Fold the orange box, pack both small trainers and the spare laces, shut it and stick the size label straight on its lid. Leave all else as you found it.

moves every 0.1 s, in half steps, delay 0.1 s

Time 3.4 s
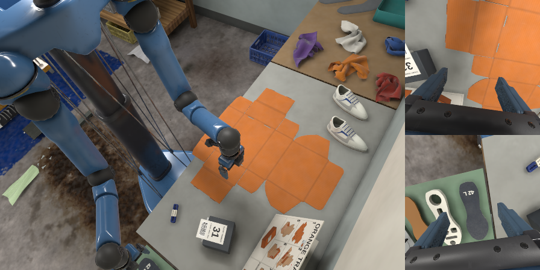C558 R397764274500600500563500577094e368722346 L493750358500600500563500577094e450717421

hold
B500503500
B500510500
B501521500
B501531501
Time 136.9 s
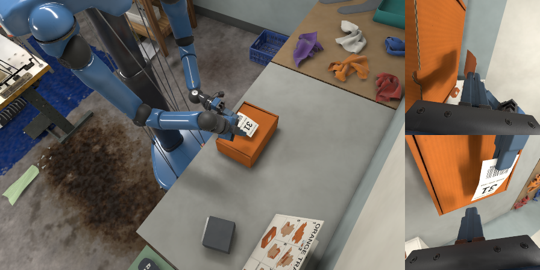C558 R510758401557580517535457583000e401726416 L502763421581514443511401492000e443728529

R542528531 L502534490
R534534528 L496536500
R523544524 L492536505
R514550520 L492534505
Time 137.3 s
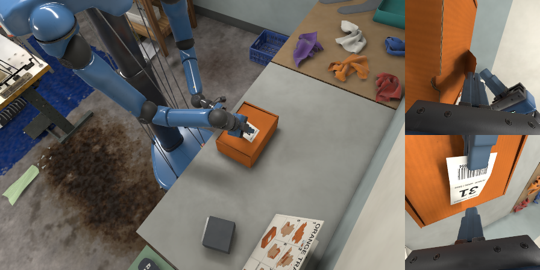C558 R518766407557580517535457584000e407723417 L502771421580514442511401492000e443729526

R507544511 L495520502
R503534503
R500526500
R498520499
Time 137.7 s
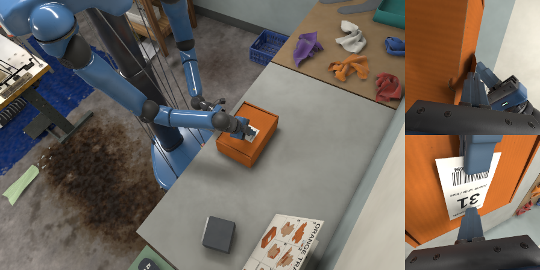C558 R519774409557580517534457584000e407723417 L501773421580514442512401492000e444729526

hold
hold
R498506499 L499500502500500500514
hold
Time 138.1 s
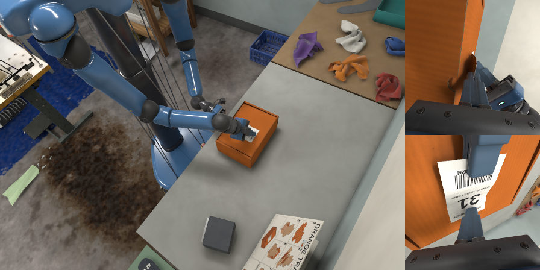C558 R519775409558580517534457584000e407723417 L501773421580514442511401492000e444729525

hold
hold
L497500503
L477498515
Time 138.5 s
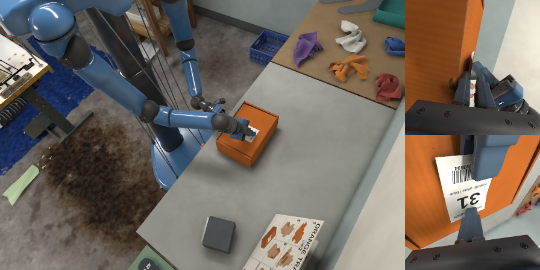C558 R519775409558580517534457584000e407723417 L501773421580514442511401492014e444729526

L463494535500498500500
L486484565500490500500
R497504501 L520476589500480500500
R489490507 L541468595500476500500
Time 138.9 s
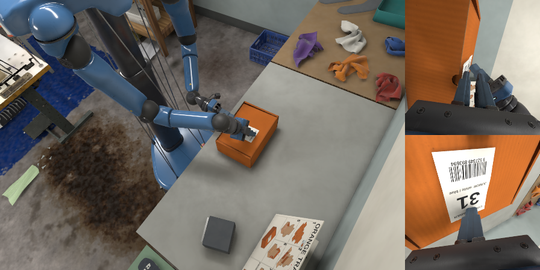C558 R519775409558580517534457584000e407723417 L497771432583514446512401493014e447726533

R477476515 L549462591500478500500
R463480524 L551460590501478498500
R454498530 L545462583501480498500
R466518521 L525476552498488499500
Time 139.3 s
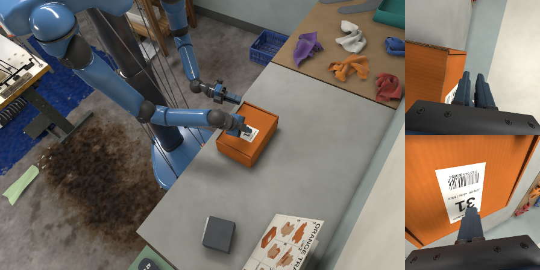C558 R513772413557580517535457584000e402726419 L509763452591514461513401494014e437720544

R486530508
R500522500 L504500500501498498500
R502506501
R493490506
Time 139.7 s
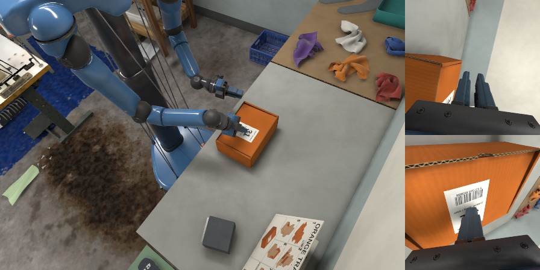C558 R509775415558580517534457584000e397728421 L510761457592514465513401495014e430719545

R482476514
R466478523
R454494530
R468516522
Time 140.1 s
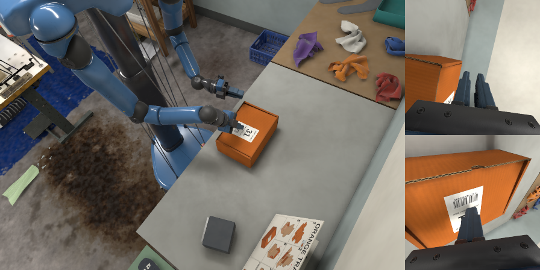C558 R503772419557580517535457584000e390730423 L511761456593514465513401495014e430719544

R488530508
R499524502
hold
hold
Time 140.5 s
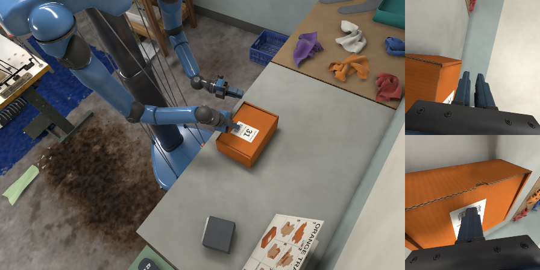C558 R501776421558580517534457584000e389730424 L510761457593514465513401495014e430719545

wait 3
L503500499
L504502500
hold
hold
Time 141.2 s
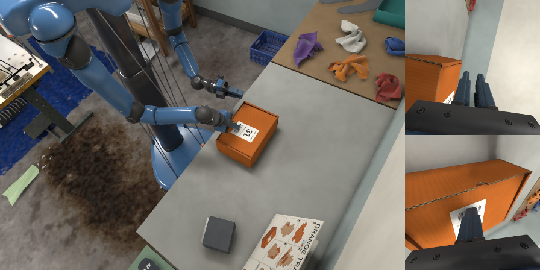C558 R501776421558580517534457584000e389730423 L511761456593514465513401495014e429719544

hold
R499468497500500500540 L502478501499500502540
R493432497500500500540 L500458504499500502540
R472422494500500500540 L494454515500500500540
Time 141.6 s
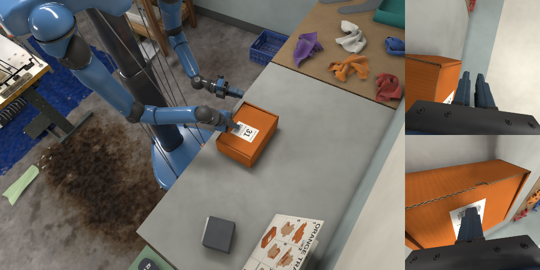C558 R501773421558580517534457584000e388730424 L511759457592514465513401495014e429718545

R448432491500500500540 L488460525501500498540
R431444489500500500540 L483464534501500498540
R425454489500500500540 L483468539500500500540
R424458486500500500540 L485472539500500500540
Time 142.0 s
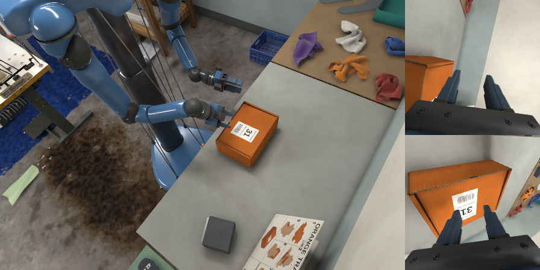C558 R489757419558580517534457584058e378732425 L509749463592514464513401495054e424711553

R428462486500498500529 L486476537
R456476492 L491486522
R486492497499500502500
hold
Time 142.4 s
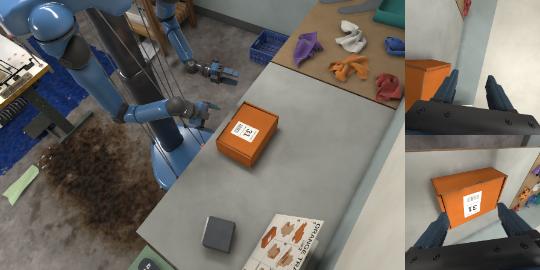C558 R477750416558580517534457584094e371733426 L506745469592515464513401495054e421707557

hold
hold
hold
hold
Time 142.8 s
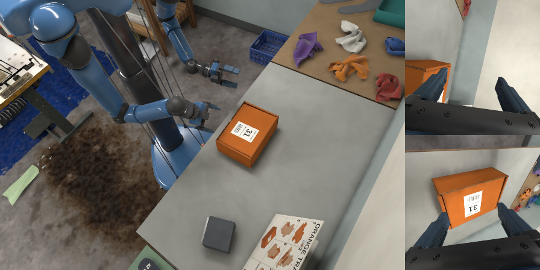C558 R477750416557580517534458584094e372733426 L506746469592514465513401495094e422707557

hold
L499500502
L499500502
hold
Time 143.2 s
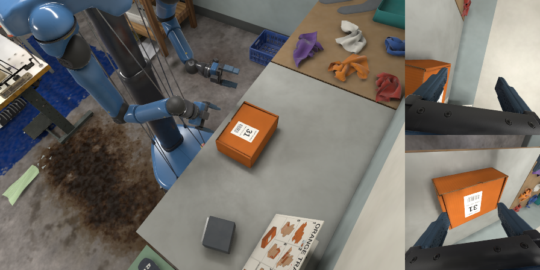C558 R477750416557580517534458584094e372733426 L506746469592514465513401495094e422707558

L498500499
hold
hold
hold
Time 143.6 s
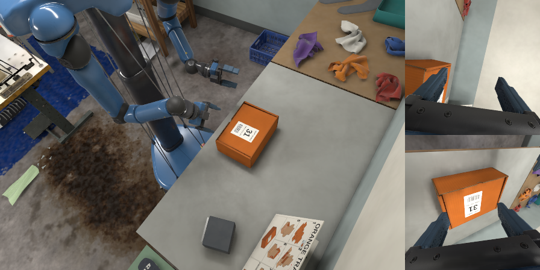C558 R477750416557580517534458584094e372733426 L506746469592514464513401495094e423707558

hold
hold
hold
hold
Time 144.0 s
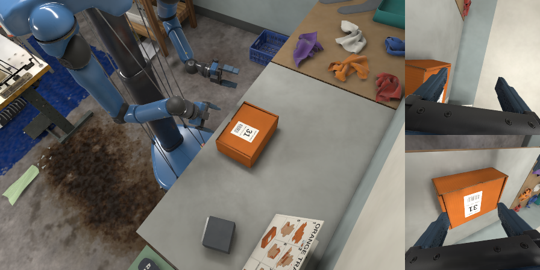C558 R477750416557580517534458584094e372733426 L506746469592514465513401495094e423707558

hold
hold
hold
hold
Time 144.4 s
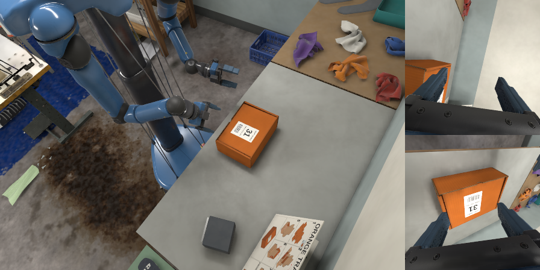C558 R477750416557580517534458584094e372733426 L506746469592514465513401495094e423707558

done
